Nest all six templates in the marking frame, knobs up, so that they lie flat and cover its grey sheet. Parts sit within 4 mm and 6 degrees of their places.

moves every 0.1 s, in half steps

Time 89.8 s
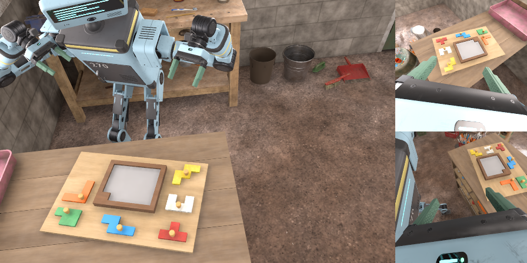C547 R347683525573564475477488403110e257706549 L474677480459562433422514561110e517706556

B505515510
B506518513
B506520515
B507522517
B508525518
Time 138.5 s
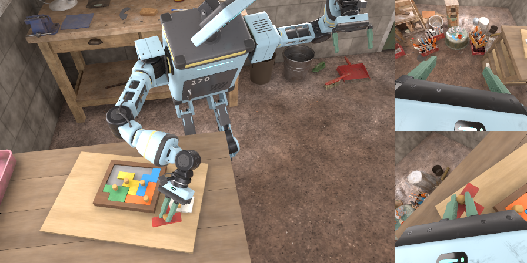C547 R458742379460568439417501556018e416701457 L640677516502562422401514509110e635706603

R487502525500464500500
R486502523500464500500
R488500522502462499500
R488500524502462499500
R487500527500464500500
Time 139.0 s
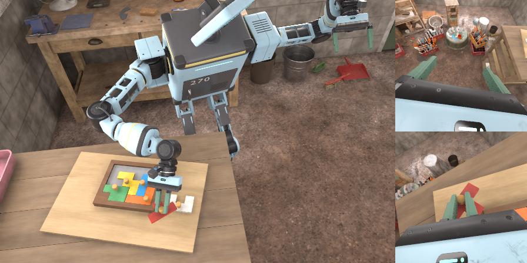C547 R454742387486568428402501520018e396701465 L640677516502562422401514509110e635706603

R487502527500464500500
R488500524500462500500
R487500525500462500500
R487500527500462500500
R488500529500462500500
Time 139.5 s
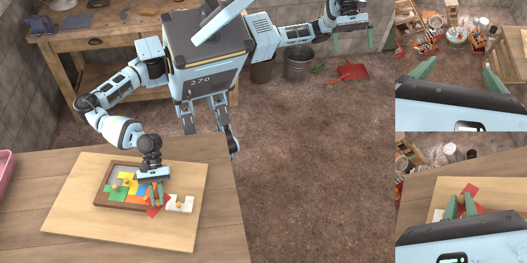C547 R450742393510568427401500487018e380701476 L640677516502562422401514509110e635706603

R488500529500464500500
R488500529500464500500
R488500529500462500500
R486500530500462500500
R486500530500462500500
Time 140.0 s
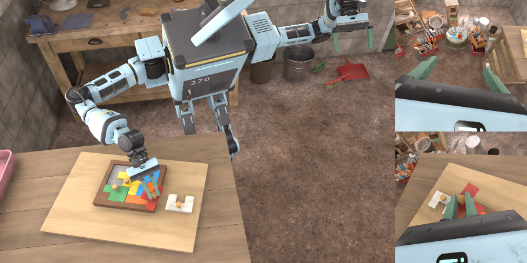C547 R447742402537568437413500450018e370699488 L640677516502562422401514509110e635706603

R486502530500462500500
R486502530500464500500
R485500532500464500500
R485500532500462500500
R485500532500462500500
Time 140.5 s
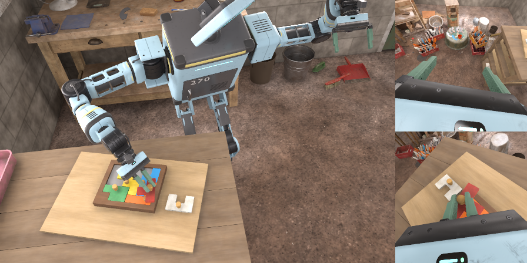C547 R443742410555568451433500426018e364698497 L640677516502562422401514509110e635706603

R485502532501462502500
R485500532501462502500
R486500534500462500500
R484500535498462501500
R484502535498462501500
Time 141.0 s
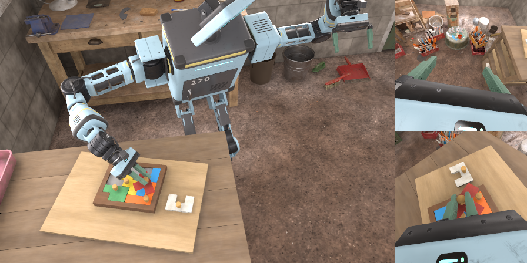C547 R438743420569568475467499406018e362698501 L640677516502562422401514509110e635706603

R484502535500462500500
R483502533500462500500
R481500534500462500500
R481500534500462500500
R483500533500462500500
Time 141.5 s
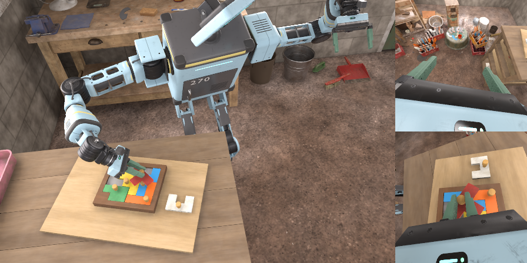C547 R433743430573568501503499400018e362698501 L640677516502562422401514509110e635706603

R483502533501462502500
R481502534501462502500
R481500534500462500500
R481502534500464500500
R480506534500464500500
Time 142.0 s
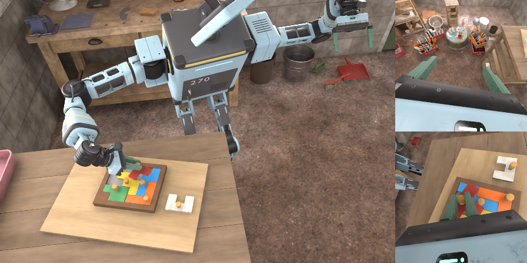C547 R428743439568568527537499407018e364699497 L640677516502562422401514509110e635706603

R479514533500464500500
R482522529500466500500
R488530522501474502500e507500486
R491536515501484502500
R496528506500492500500
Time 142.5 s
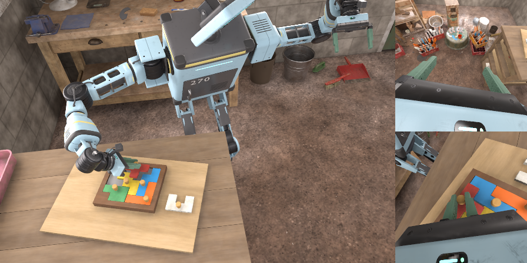C547 R424750445560568542558499418018e366700494 L640677516502562422401514509110e635706603

R499518503
R500508500
hold
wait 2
R506498500
R513498499503500501500
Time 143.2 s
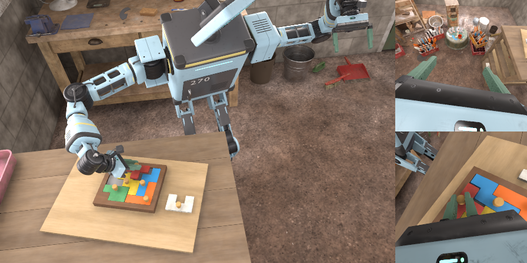C547 R424752445559568543559499419018e366700494 L640677516502562422401514509110e635706603

R513498499
R508500499
R502500499502500499500
R500500500
hold
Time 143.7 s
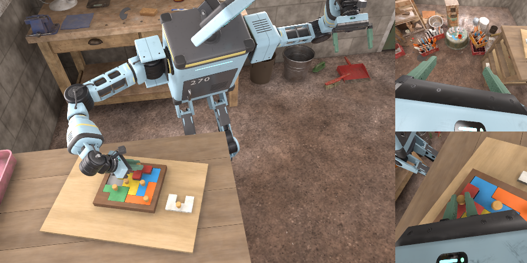C547 R426752445559567544559501419018e367701492 L640677516502562422401514509110e635706603

hold
R500502500
R500506500500498500500
R500510500
R501512502
R500512500
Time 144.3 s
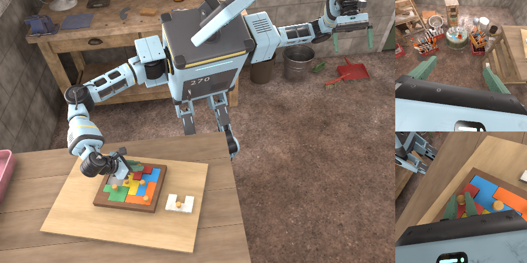C547 R426754445559567545560501420018e367701492 L640677516502562422401514509110e635706603

R500510500
R500506500
R500504500
hold
hold
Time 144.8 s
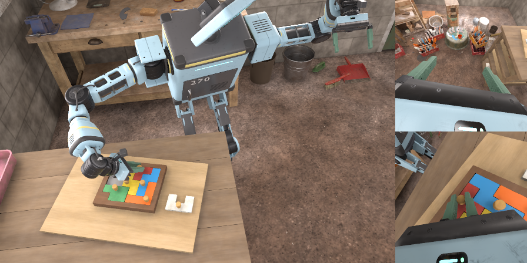C547 R426756445559567545560501420018e367702492 L640677516502562422401514509110e635706603

hold
R500500500500500500510
hold
hold
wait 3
R500480500
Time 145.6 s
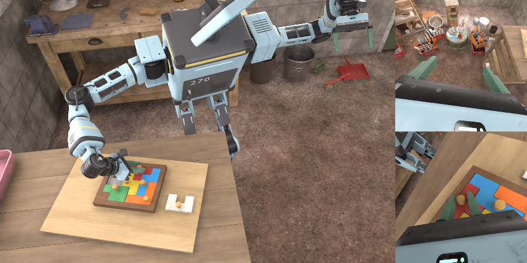C547 R426756445559567545560501420028e367702492 L640677516502562422401514509110e635706603

R502458499500502500500
R509436490500506500500
R519426477500510500500
R532436452500520500500
R547458431500530500510
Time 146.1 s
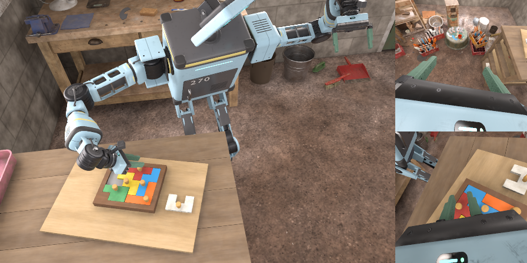C547 R430740439562568539552501415028e368699490 L640677516502562422401514509110e635706603

R554482421500534500500e528496463
R553498419500536500500e530496462
R551506420500536500500e530500464
R553510419500536500500e531504465
R555516419500536500500
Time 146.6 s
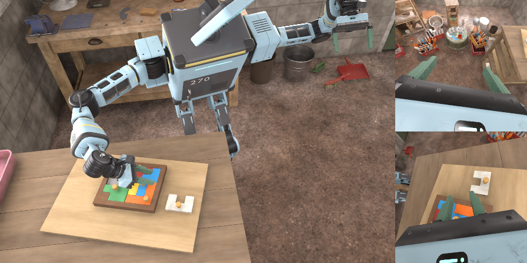C547 R444738420571568520525502403038e376699480 L640677516502562422401514509110e635706604

R558524420498536501500
R557540433498530501500
R553552450500522500500
R539552473500514500500
R524544490
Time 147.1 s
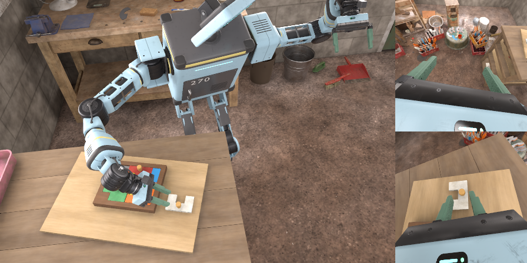C547 R460749402574568500498503400038e386703472 L640677516502562422401514509110e635706603

R513530499
R506516500
R503506501
hold
hold
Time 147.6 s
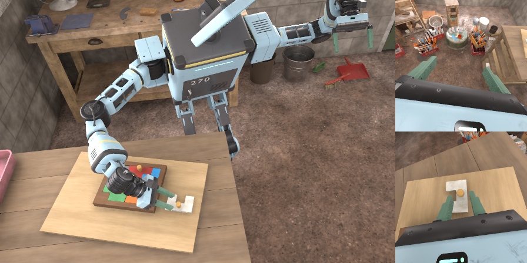C547 R462753402573568500497502400038e387705471 L640677516502562422401514509110e635706603

hold
R516514502497500499500
R532526504
R532532504
R524528501
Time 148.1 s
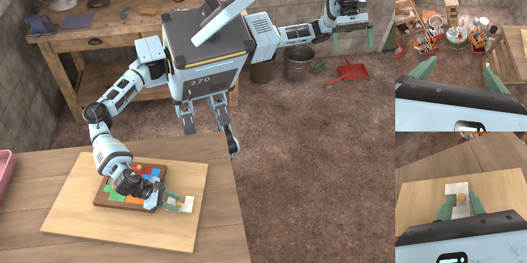C547 R467758403574567499498501400038e389707470 L640677516502562422401514509110e635706603

R513518499
hold
hold
R500498500500500500462
R500500500
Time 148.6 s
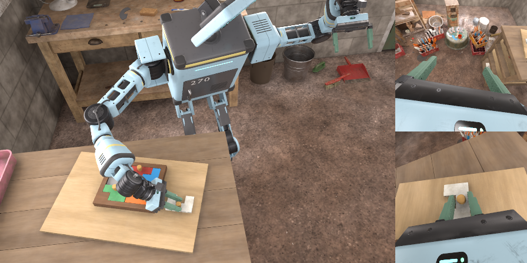C547 R468759403574567499497501400030e390708470 L640677516502562422401514509110e635706603

hold
hold
hold
hold
R500480500e497482499
R498456501
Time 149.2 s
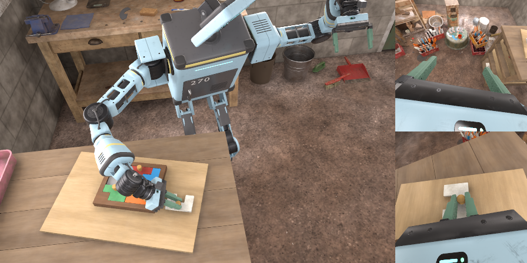C547 R468757402574567499497501400018e390707470 L640677516502562422401514509110e635706603

R494428502498504501500
R489416509500510500500
R472424516499520498500
R455446523501530497500
R446472527502534499500
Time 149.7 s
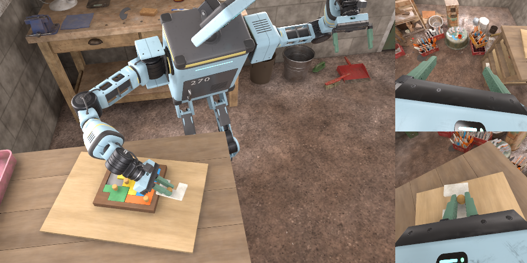C547 R461739406572567485479501402018e379699478 L640677516502562422401514509110e635706603

R446490527500536500500
R446498527500536500500
R444500527500536500500
R442502526500536500500
R442502526502536499500
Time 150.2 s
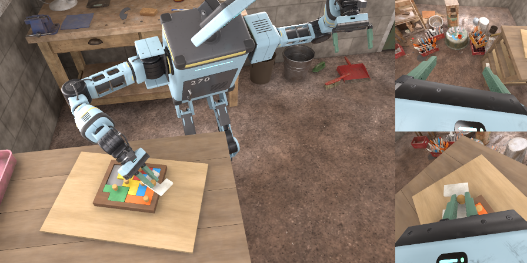C547 R445739414562568461447500415018e365697496 L640677516502562422401514509110e635706603

R442502526502536499500
R442502528503536501500
R442502528501536502500
R442502528500536500500
R441502529502536499500
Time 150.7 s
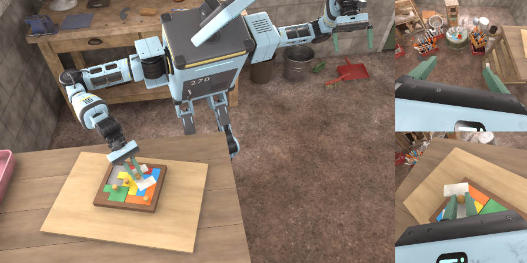C547 R429739421545568442421501439018e357697513 L640677516502562422401514509110e635706603

R441504529503536501500e485504558 Le500502500
R441504529501536502500e486506556
R441502529500536500500e490508554
R439502530502536499500e491502556
R439504532502536499500e494502552
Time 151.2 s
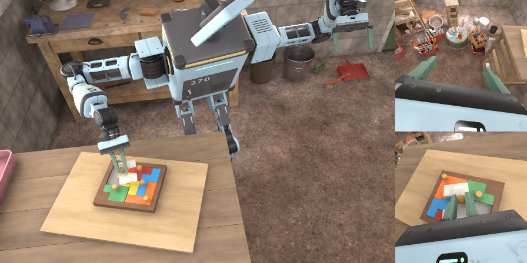C547 R413740428525569432406501466018e354698529 L640677516502562422401514509110e635706603

R441504531500536500500
R444508532500536500500
R446524531500534500500
R451540529500532500500
R468546517501520502500
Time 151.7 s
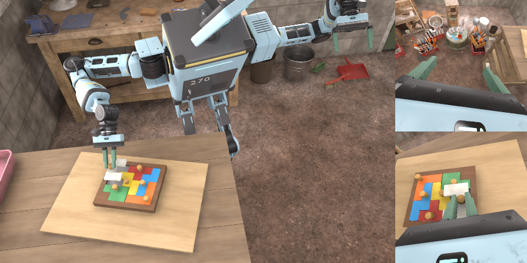C547 R397746437500568427400501501018e353699541 L640677516502562422401514509110e635706604

R486544508503508501500
R496532502502502499500
R498516501
R501506502
hold
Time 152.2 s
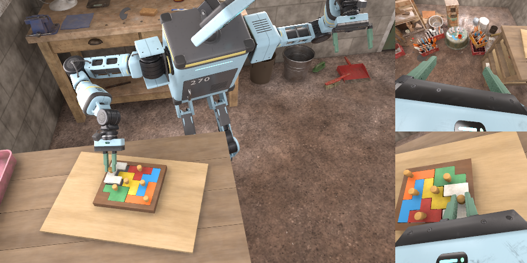C547 R396752438499569428400501502018e353699540 L640677516502562422401514509110e635706604

hold
hold
R507500495496502502500
R512500493
R508502494
R502504499
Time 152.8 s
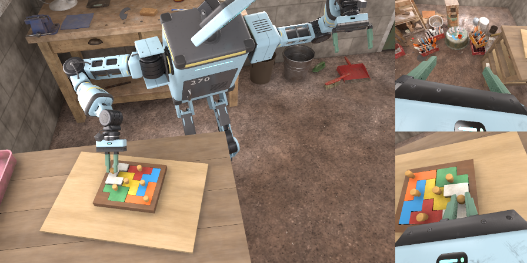C547 R398753437498568427400500503018e353699538 L640677516502562422401514509110e635706604

R500506500
R500508500
R500510500
R500510500
R500506500
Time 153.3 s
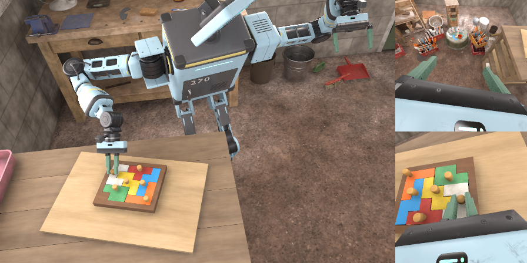C547 R398755437498568427400500503018e353699538 L640677516502562422401514509110e635706604

R500504500
hold
hold
R501502502500500500500
hold
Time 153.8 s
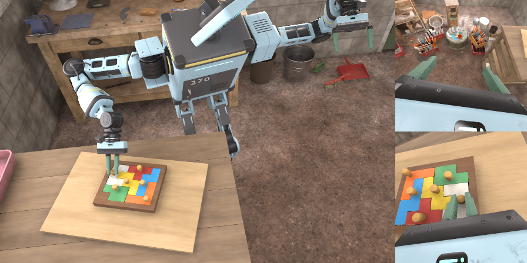C547 R398755437498567426400501503018e353700538 L640677516502562422401514509110e635706604

R498502501500500500510
hold
hold
hold
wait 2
R501484502
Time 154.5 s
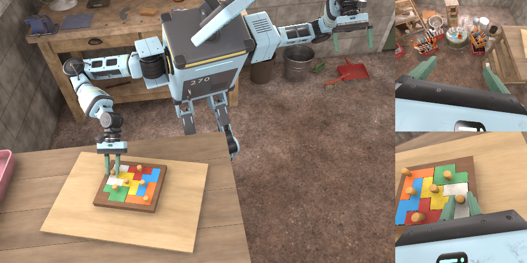C547 R398756437498567426400501503028e353700538 L640677516502562422401514509110e635706604

R502468506e500504515
R501452508
R499438509
R501428513
R501422513
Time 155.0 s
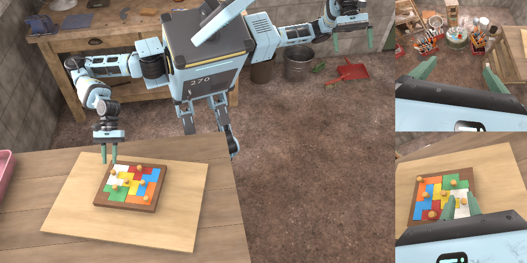C547 R398739440498568426400501503028e353699543 L640677516502562422401514509110e635706603

R501428513e500502515
R501438508500500500531e502506504
R500454504
R500470504
R499482503
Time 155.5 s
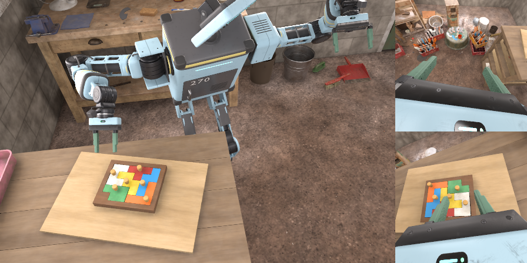C547 R398726442498568426400501503059e354699545 L640677516502562422401514509110e635706603

R500496500
hold
hold
R500500500
hold
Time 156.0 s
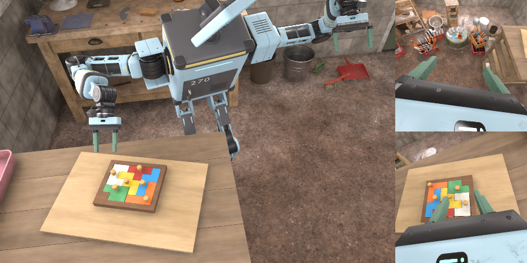C547 R398725442498568426400501503059e353699545 L640677516502562422401514509110e635706603

hold
hold
hold
hold
hold
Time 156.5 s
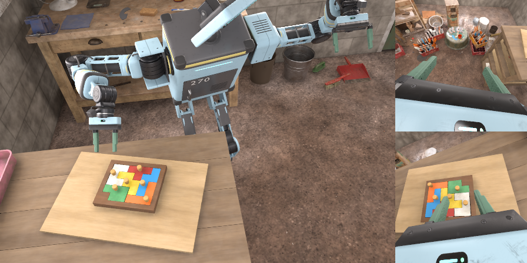C547 R398725442498568426400500503059e353699545 L640677516502562422401514509110e635706603

done
